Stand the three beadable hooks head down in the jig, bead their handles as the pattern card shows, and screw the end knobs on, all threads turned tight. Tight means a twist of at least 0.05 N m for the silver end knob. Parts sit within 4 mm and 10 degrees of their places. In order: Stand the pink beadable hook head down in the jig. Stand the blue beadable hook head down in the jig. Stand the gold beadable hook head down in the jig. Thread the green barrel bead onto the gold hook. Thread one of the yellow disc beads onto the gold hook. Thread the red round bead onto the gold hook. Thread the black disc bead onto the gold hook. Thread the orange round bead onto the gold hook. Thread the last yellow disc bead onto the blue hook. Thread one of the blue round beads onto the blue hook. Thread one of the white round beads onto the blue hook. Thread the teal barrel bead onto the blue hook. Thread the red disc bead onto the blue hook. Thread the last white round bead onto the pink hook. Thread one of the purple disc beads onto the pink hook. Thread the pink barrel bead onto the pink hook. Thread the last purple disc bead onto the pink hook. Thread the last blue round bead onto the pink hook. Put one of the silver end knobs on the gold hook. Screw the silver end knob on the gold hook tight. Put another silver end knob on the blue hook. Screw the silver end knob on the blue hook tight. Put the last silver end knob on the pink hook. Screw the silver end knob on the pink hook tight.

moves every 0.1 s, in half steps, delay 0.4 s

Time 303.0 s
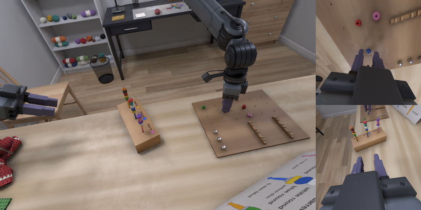C546 R413582332583552520524500403030e322479342 L554621357500600500469500405027e516524426

L498500501502500499473
hold
hold
hold
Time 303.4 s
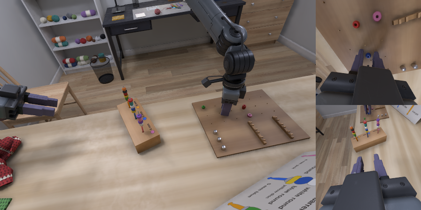C546 R414582332583552520524500403030e322479342 L555625357500600500469500405027e518524424

hold
hold
hold
hold
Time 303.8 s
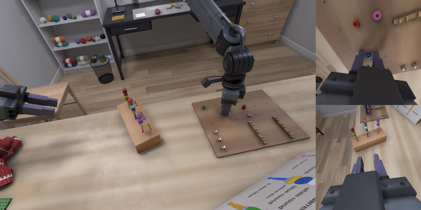C546 R413582332583552520524500403030e322479342 L554625357500600500469500405027e518524425

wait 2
L500476500
L497450500500502500500
L486428496500510500500
L473414491500516500500
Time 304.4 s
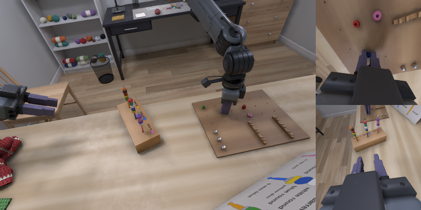C546 R413582332583552520524500403030e322479342 L554625357500600500469500405013e518524425

L449420481500518500500
L429436475501518502500
L418448471501518502500
L412454470500518500500
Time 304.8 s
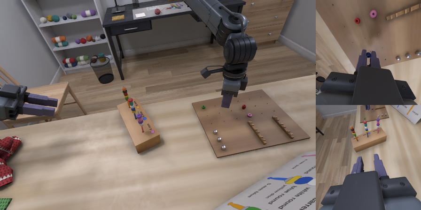C546 R414582332583552520524500403030e322479342 L552613356501600500464500407013e514524428

L411456469500518500500
L411456469500518503500
L411456469500518503500
L411458469500518500500
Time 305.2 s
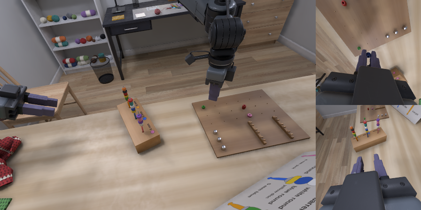C546 R413582332583552520524500403030e322479342 L537599351501600500452500412013e507523431

L411460469500518500500
L410464467501518502500
L407472467501518502500
L405482468500518500500e499510454
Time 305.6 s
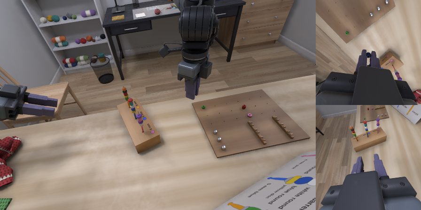C546 R413582332583552520524500403030e322479342 L517589344500600500440500420013e506523432

L405494468498518501500e500510449
L407504467500518503500
L426506475501512502500
L448504483500508500500
